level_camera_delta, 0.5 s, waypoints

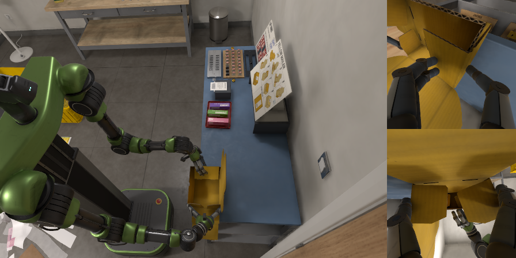R -51 1318 371, 4 54 84, -100 1 4, 126, tips 0 -86 140, 12 86 141, -12 95 135. L -52 1274 562, 43 77 -48, 5 50 86, 51, tips 0 36 145, 12 -34 147, -12 -31 147. Base. Camera 2155, -7 83 55, 100 9 0

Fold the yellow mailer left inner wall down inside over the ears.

R499502503500500501500t500514506i500500500m500488508 L500503499500500501497t500498500i500503500m500500500 B500500500
